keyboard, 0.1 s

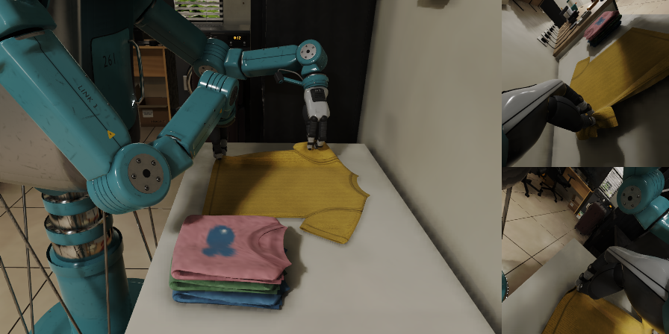R -79 375 840, 0 100 7, 1 -7 100, 0, tips 13 41 124, 21 46 124, 4 51 126. L 156 358 862, -1 100 1, -16 -1 99, 0, tips 15 -38 125, 22 -51 126, 4 -49 125. Base. Camera 1152, 0 44 90, 100 0 0

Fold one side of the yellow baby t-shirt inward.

R> r1 s2 i1 L> r3 s4
